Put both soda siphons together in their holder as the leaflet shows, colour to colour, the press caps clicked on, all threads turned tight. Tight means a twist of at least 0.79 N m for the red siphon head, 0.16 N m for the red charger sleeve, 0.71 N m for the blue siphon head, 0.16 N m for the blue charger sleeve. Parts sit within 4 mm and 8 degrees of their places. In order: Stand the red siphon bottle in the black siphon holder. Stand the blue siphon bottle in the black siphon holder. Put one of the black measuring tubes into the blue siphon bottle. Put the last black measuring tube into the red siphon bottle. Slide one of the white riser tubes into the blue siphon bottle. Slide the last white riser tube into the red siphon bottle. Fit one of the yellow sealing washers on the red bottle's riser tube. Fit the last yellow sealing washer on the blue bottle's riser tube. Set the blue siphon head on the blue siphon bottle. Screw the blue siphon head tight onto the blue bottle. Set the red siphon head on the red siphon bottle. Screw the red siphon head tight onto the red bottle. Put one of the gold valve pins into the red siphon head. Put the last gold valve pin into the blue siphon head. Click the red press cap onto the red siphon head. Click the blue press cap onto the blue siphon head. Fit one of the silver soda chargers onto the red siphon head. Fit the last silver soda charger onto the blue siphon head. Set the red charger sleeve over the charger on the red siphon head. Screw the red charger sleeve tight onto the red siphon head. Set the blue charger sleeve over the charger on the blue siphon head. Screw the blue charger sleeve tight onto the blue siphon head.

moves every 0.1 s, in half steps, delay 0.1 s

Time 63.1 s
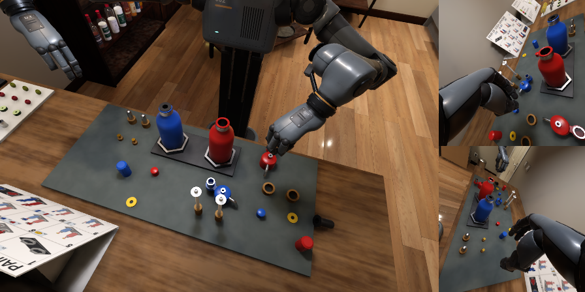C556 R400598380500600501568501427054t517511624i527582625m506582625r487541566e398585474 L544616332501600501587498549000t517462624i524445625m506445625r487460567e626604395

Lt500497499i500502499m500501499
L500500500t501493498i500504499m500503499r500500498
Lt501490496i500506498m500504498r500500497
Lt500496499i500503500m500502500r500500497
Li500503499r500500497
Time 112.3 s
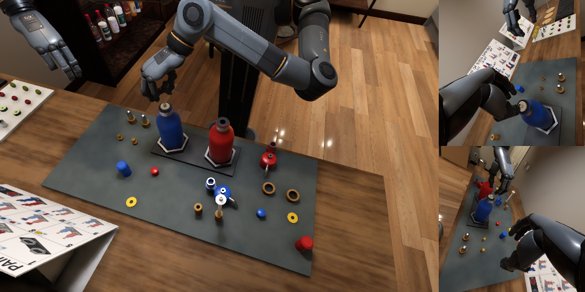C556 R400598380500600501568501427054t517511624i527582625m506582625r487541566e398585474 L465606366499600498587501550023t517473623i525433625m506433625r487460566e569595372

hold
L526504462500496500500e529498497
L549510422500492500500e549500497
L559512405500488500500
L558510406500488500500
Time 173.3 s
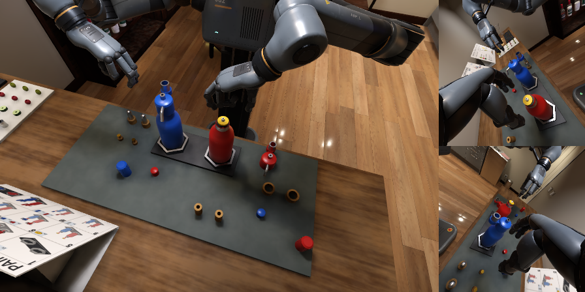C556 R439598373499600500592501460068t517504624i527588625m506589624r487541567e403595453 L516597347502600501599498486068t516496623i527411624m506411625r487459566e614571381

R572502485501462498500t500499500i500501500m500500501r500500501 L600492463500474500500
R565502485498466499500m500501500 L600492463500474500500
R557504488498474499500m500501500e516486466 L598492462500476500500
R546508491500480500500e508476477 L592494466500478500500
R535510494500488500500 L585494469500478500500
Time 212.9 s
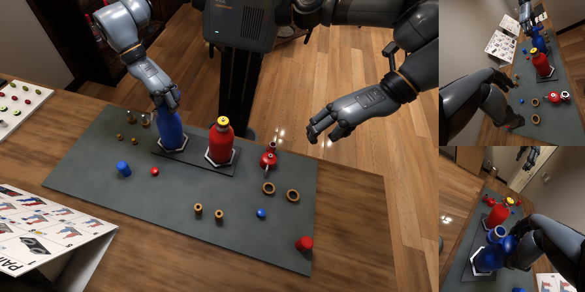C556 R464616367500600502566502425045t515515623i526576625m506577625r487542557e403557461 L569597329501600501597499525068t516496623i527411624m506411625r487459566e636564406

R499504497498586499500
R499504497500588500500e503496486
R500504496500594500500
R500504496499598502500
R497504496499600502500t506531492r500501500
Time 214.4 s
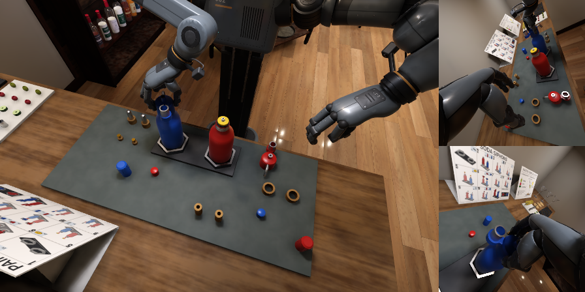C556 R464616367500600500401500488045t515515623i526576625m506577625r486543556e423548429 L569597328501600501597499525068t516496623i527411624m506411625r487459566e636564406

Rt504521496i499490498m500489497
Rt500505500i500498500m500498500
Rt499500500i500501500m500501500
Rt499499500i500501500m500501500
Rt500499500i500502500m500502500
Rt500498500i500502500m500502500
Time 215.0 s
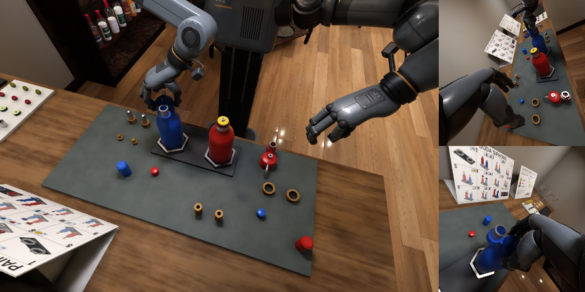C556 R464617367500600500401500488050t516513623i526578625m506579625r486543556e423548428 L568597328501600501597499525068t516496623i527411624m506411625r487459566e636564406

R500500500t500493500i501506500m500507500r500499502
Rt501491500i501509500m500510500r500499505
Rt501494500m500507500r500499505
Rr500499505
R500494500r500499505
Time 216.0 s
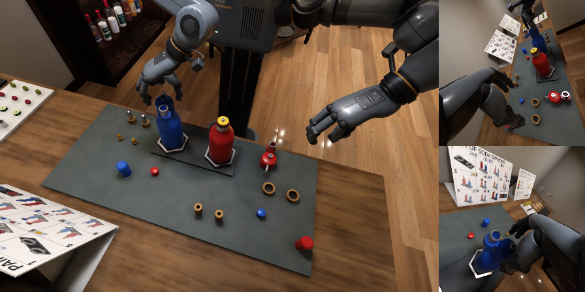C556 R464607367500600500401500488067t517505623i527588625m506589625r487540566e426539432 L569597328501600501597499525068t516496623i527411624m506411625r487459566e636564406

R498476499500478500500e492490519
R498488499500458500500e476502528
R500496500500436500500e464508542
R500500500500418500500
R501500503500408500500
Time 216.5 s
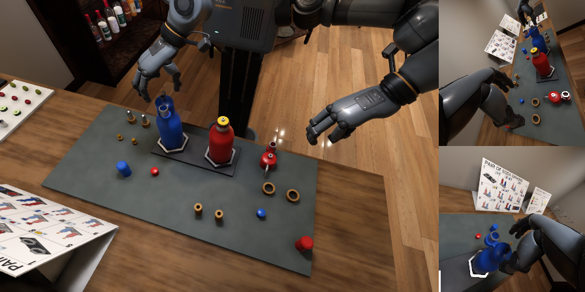C556 R464604366500600501413500451067t517505623i527588625m506589625r487540566e421538438 L569597328501600501597499525068t516496623i527411624m506411625r487459566e636564406

R500498504500404500500
R499498502498402499500
R500498500499402497500
R499500502501404498500
R499500502500406500500
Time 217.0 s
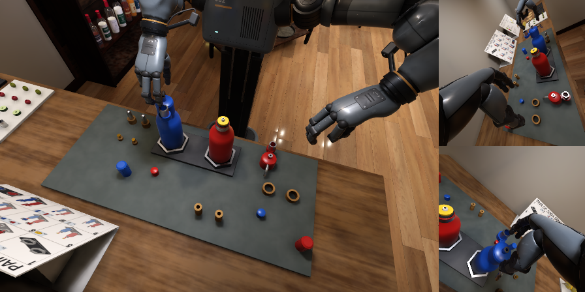C556 R464604367500600502485502401067t517505623i527588625m506589625r487540566e408547457 L568597328501600501597499525068t516496623i527411624m506411625r487459566e636564406

R500498500499408497500
R500498500499408497500e498502512
R498498499499412497500
R501498498501416498500e497518473
R503498499501422498500
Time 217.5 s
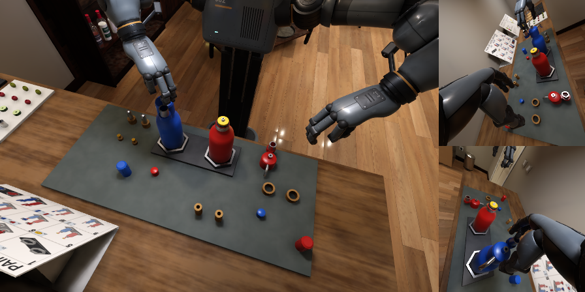C556 R464604367500600501564501423067t517505623i527588625m506589625r487540566e405549464 L568597328501600501597499525068t516496623i527411624m506411625r487459566e636565406

R500500500501436498500
R500498500501452498500
R502498501501472498500
hold
R501500503
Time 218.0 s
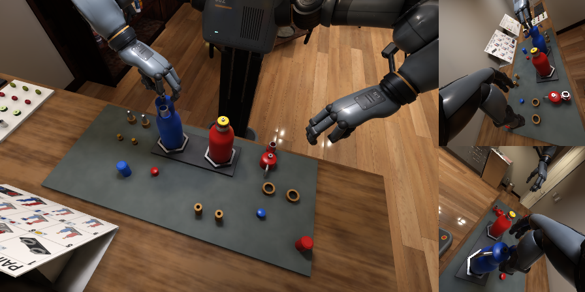C556 R464603367500600501591500459067t517505623i527588625m506589625r487540566e405554455 L568597328501600501597499525068t516496623i527411624m506411625r487459566e636564406

hold
hold
hold
R500518500
R499536502502498501500
R497546501
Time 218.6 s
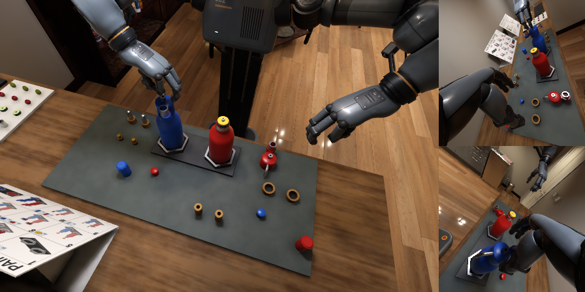C556 R464606367500600501591500459067t517505623i527588625m506589625r487540566e405555455 L568597328501600501597499525068t516496623i527411624m506411625r487459566e636564406

R497546501
R499538502e499504497
R501530503500498500500t500504500i500498500m500497500
R502514501t500506500i500495500m500495500
Rm500495500
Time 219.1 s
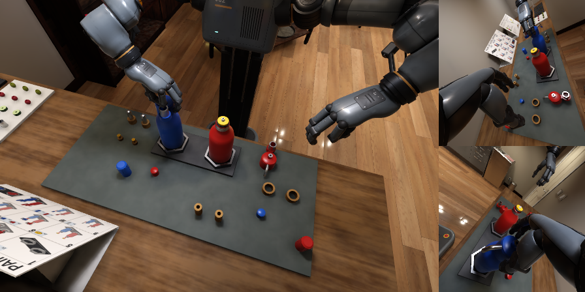C556 R464615367500600501592500460066t517505623i527588625m506588625r487540566e405556454 L568597328501600501597499525068t516496623i527411624m506411625r487459566e636564406

Rt500505500i500495500m500495500
Rt500504500i500495500m500495500
Rt500504500i500495500m500495500
Rt500504500i500495500m500495500
Rt500504500i500495500m500495500
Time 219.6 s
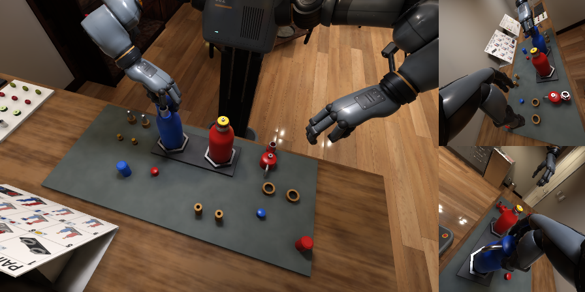C556 R464615367500600501592500461050t517513623i527580625m506580625r487540566e405557454 L568597328501600501597499525068t516496623i527411624m506411625r487459566e636564406

Rt500499500i500495500m500495500
Rt500506500i500497500m500497499
Rt501518498i499492499m500492498r500501498
R499508502t502529494i499487498m500488496r500500497
Rt503531493i499486497m500486496r500500497
Rt503532492i499484497m500485496r500500497
R499510502504504502500
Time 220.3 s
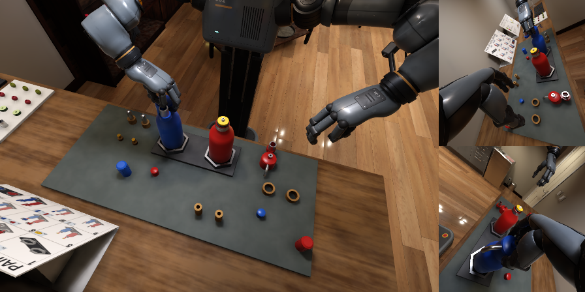C556 R464615367500600501592500461044t517515624i526575625m506576624r487541564e405557454 L569597328501600501597499525068t516496623i527411624m506411625r487459566e636564406

R499510502502518501500r500500497
R499510502503534499500r500500497
R497510501504554500500
R497512501504572500500
R497512501502580501500r500500497
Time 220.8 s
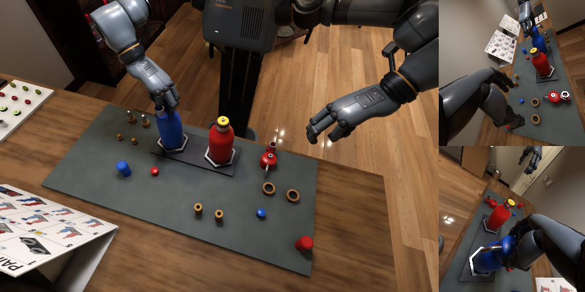C556 R464615367500600501576501434043t516515624i526575625m506575625r487541561e404555458 L569597329501600501597499525068t516496623i527411624m506411625r487459566e636564406

R499512502503580499500
R498512499501582498500
R498512499501586498500r500501497e506496485
R500512500503590499500
R498512499503592499500
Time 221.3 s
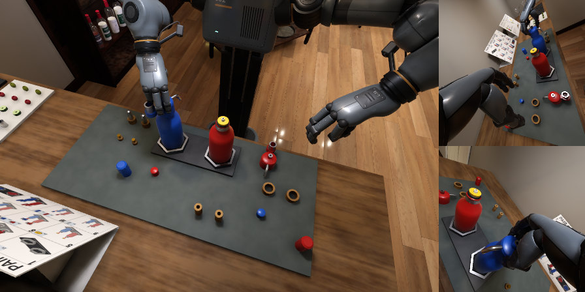C556 R464616367500600500509500400043t515516624i526575625m506576625r487542558e404554462 L568597329501600501597499525068t516496623i527411624m506411625r487459566e636564405

R498512499501590498500
R498512499501586498500
R498512499503574499500t507532492e532488433
R498512499502560501500e531486444
R498512499502544501500
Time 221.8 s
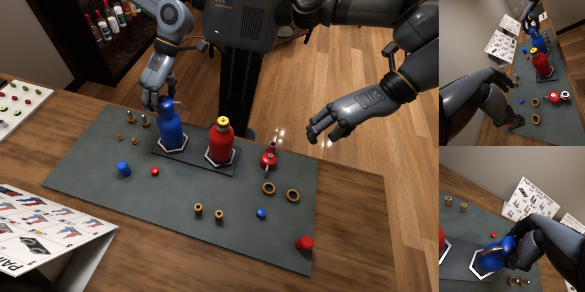C556 R464616367500600500439500421043t513516623i526575625m506576625r486542557e409551447 L569597329501600501597499525068t516496623i527411624m506411625r487459566e636564406

R498512499503530499500
R497510501503518499500
Rt512532492m500484495
hold
hold
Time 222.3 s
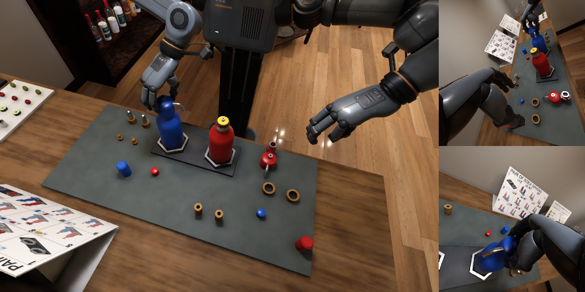C556 R464616367499600500426499432043t511516623i526575625m506576625r486542556e413550441 L569597328501600501597499525068t516496623i527411624m506411625r487459566e636564406

R497510501502512496500
R497510501502520496500t513532492
R497512501501526498500
R497512501503530499500
R497512501503524499500t514532492
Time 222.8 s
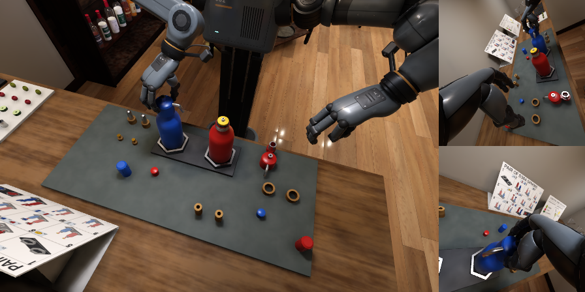C556 R464616367499600499419499441043t512516623i526575625m506576624r486542556e414550439 L569597328501600501597499525068t516496623i527411624m506411625r487459566e636564406

R497512501501518498500
Rt516532492
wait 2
Rt512525495i499489498m499488497
Rt505508499i500496499m500496499
Rt500499500i500501500m500501500
Rt500499500i500501500m500501500
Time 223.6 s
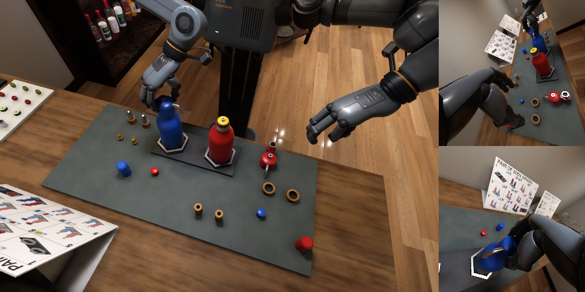C556 R464616367499600499415499447045t511515623i526575625m506577624r486542556e416550436 L569597328501600501597499525068t516496623i527411624m506411625r487459566e636564406

Rt501499500i500502500m500502500
Rt501499500i500502500m500502500
Rt502495500i501506500m500505500r500499502
Rt504490500i501511500m500512500r500499505
Rt504491500i501512500m500513500r500499510
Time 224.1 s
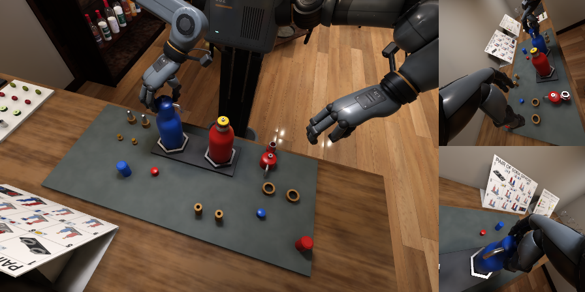C556 R464616367499600500414499449054t512510623i527581625m506582624r487541557e416550436 L569597328501600501597499525068t516496623i527411624m506411625r487459566e636564406

Rt503495500i501507500m500508500r500499510
Ri500502500m500500501r500500508
Ri500499500r500501507
R497498501501500498500t501501500m500496500
R499490502
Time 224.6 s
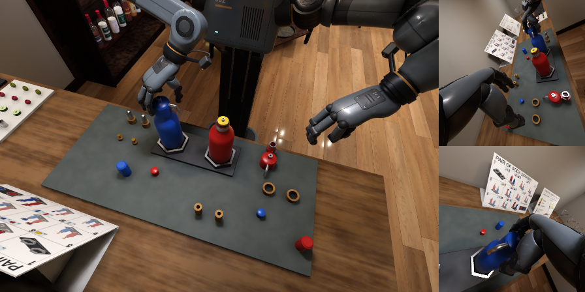C556 R464617367500600500413500450070t516504623i527590625m506591625r487540568e416550436 L568597328501600501597499525068t516496623i527411624m506411625r487459566e636564406

R500478500r500501502
R500466500m500496500
R500462500m500498500r500500499
R500462500m500501500r500499496
R500464500e504482509
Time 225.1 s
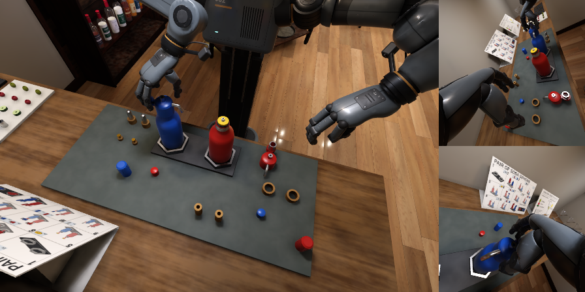C556 R464610367500600501414500450067t517504623i527589625m506587625r487541571e416547438 L568597328501600501597499525068t516496623i527411624m506411625r487459566e636564405

R500470500r500499497e504482509
R500476500
R500486500r500500499
hold
hold
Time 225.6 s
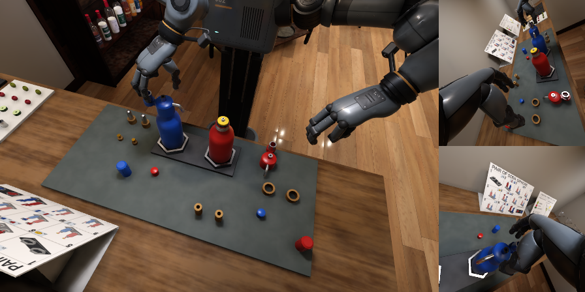C556 R464604367500600501413500450068t517504623i527589625m506589624r487540567e417545439 L568597328501600501597499525068t516496623i527411624m506411625r487459566e636564405

hold
R473484478500476500500 L488538514500524500500t500499500i500501500m500501500
R444468456500452500500 L476576528500550500500
R425464454500442500500 L467592535500560500500e489530474
R416468461498440499500 L467590535500560500500e485532469
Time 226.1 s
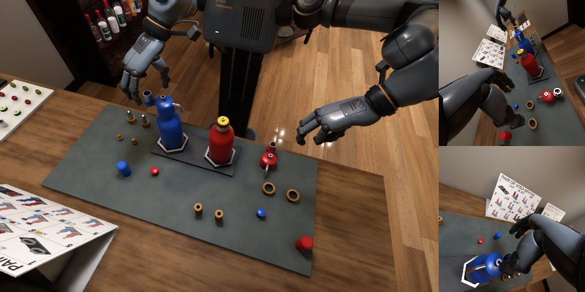C556 R457599361500600501427501432068t517504623i527589625m506589624r487540567e413546444 L566608332501600500600499501067t516495623i527412624m506411625r487459566e636567403

R410474476498440499500 L470588534500560500500e482538467
R410480494498442499500 L472588535500558500500
R408486509497442501500 L473584533500556500500
R409492521497442501500 L474580531501552498500
R409496528500442500500 L476570528501546498500
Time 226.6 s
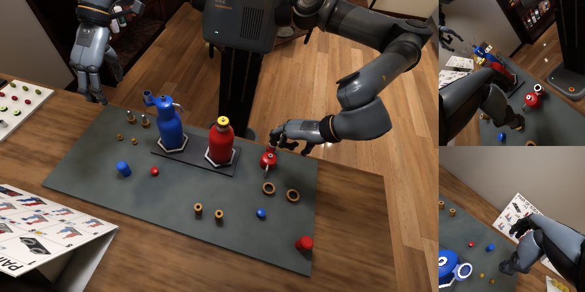C556 R430594359500600501480501402068t517504623i527589625m506589624r487540567e404552468 L557634342501600501583500444067t516495623i527412624m506412625r487459566e629581393

R411498529500442500500 L478560524498540499500
R413500530500442500500 L481552522498530499500
R414500533500442500500 L485542519500522500500
R415502538499442502500e500498512 L490532515
R421504541499442502500 L492524511
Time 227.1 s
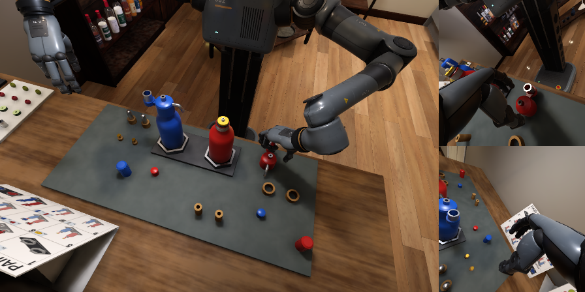C556 R407594368501600501533501406068t517504623i527589625m506589624r487540567e403554478 L552647347501600500566500425067t516495623i527412624m506412625r487459566e624588389

R431506547500446500500 L494514506
R442510548500452500500
R453512545502464501500
R461512542502476501500
R470510538502488501500
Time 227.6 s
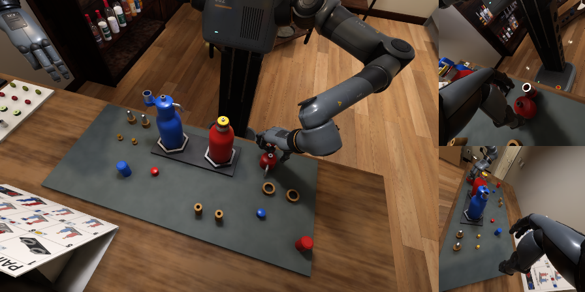C556 R392597380501600500566500425068t517504623i527589625m506589624r487540567e403555478 L551649348501600500566499425067t516495623i527412624m506412625r487459566e624589389

R478508531
R490506518
hold
hold
hold
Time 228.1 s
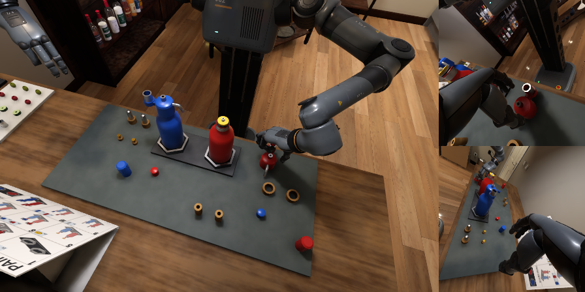C556 R389598384500600501568500426068t517504623i527589625m506589624r487540567e403555481 L551649348501600500567499425067t516495623i527412624m506412625r487459566e624589389

hold
L502524501
L502548501500502500500
R500500500 L502554501
L500546500
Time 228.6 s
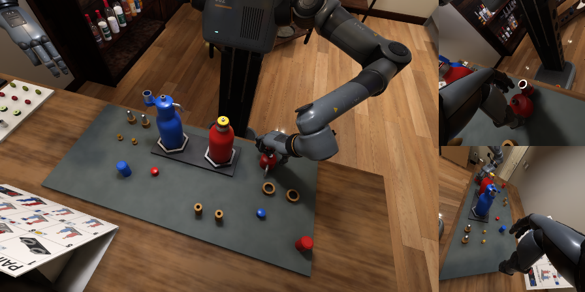C556 R389598384500600501568500426068t517504623i527589625m506589624r487540567e403555481 L552656348501600501566500425067t516495623i527412624m506412625r487459566e623592389

L500534500500500500500e495508497
L499522502
L500510500
L500504500
hold
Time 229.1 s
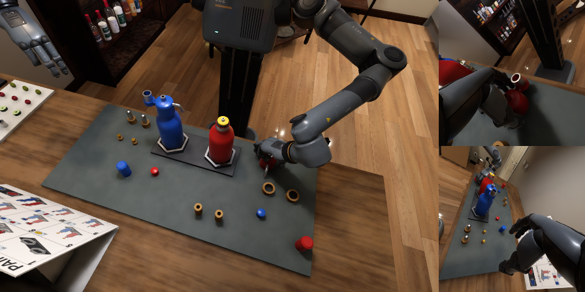C556 R389598384500600501568500426068t517504623i527589625m506589624r487540567e403555481 L552662348501600501566500425067t516495623i527412624m506412625r487459566e622594388

Lt500497500i500504500m500503500
Lt500494500i499506500m500505500
Lm500505500
Lt500495500i499505500m500505500
Lt500496500i500505500m500505500
Lt500496500i500505500m500505500
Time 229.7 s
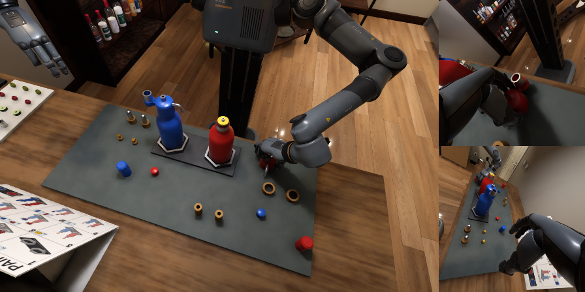C556 R389598384500600501568500426068t517504623i527589625m506589624r487540567e403555481 L552662348501600501566500425054t517489623i527419624m506418625r487459566e622594389

Lt500496500i500505500m500505500
Lt500496500i500499500m500505500
Lt500495500i500502500m500503499
Lt501483498i499508499m500507498r500500498
Lt502472494i499514498m500512496r500500497
Lt503470493i499514498m500514496
Lt503469492i499516497m500516495r500500497
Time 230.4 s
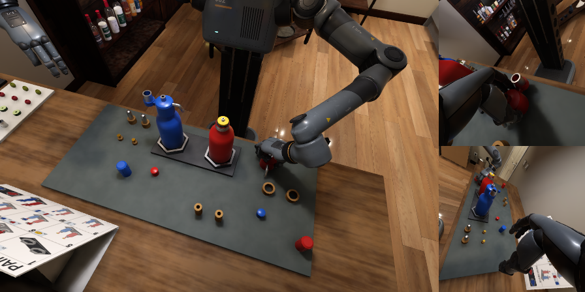C556 R389598384500600501568500426068t517504623i527589625m506589624r487540567e403555481 L552662348501600501566500425045t517484623i526423625m506422624r487459564e623594389

Li499517497r500500497
Lm500517496
Lr500500497
hold
L500500500
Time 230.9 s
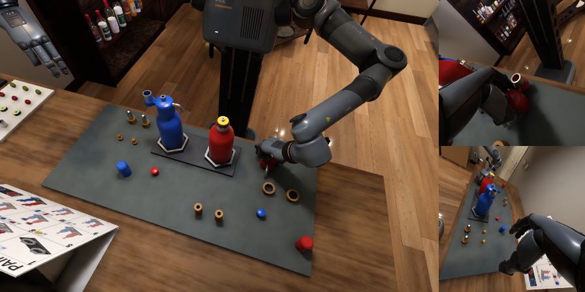C556 R389598384500600501568500426068t517504623i527589625m506589624r487540567e403555481 L552662348501600501566499425044t517484623i526423625m506423625r487459560e623594389

L500490500i499516497m500516495r500499498
L500476500
L500460500
L500452500500498500500r500499499
L496450495500482500500
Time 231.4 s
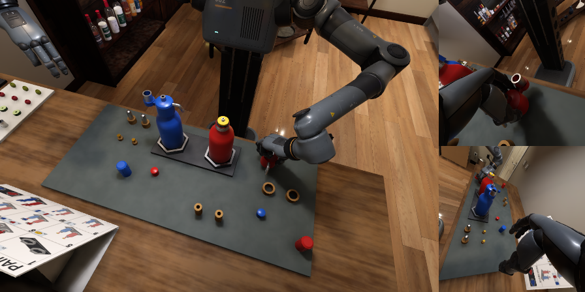C556 R389598384500600501568500426068t517504623i527589625m506589624r487540567e403555481 L552656348501600500566500425044t517484623i526424625m506423625r487458558e623592389

L491448488500466500500
L488442484502454501500
L488436480502446501500
L485432481500442500500e523454520
L484430480500442500500
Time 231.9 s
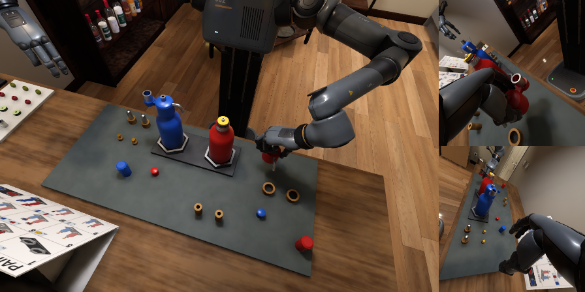C556 R389598384500600501568500426068t517504623i527589625m506589624r487540567e403555481 L549641344501600501590499455044t517484623i526424625m506423625r486457557e628585392

L485430481500442500500
L485432481500442500500
L485432481499442502500
L484432480499442502500
L483432481500442500500
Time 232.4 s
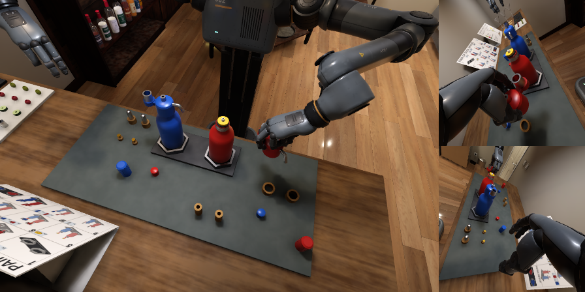C556 R389598384500600501568500426068t517504623i527589625m506589624r487540567e403556481 L545622338501600501600498509044t517484623i526424625m506423625r486457557e632574397

L479432484500442500500
L471436486500442500500
L462440491500442500500
L450452500499442502500
L439464508499442502500
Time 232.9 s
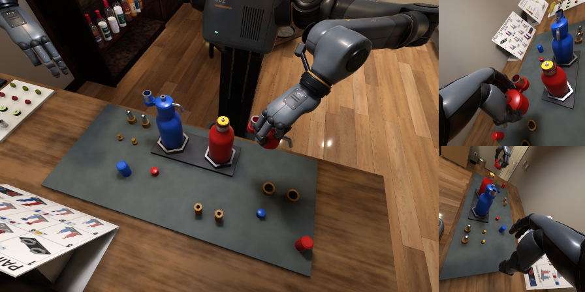C556 R389598384500600501568500426068t517504623i527589625m506589624r487540567e403556481 L535604335502600501576498564044t517484623i526424625m506423625r486457557e630569395

L433478514500442500500
L432490520500442500500
L434500530500442500500e434504446
L437504536500442500500e424500447
L444508540500444500500e421498452
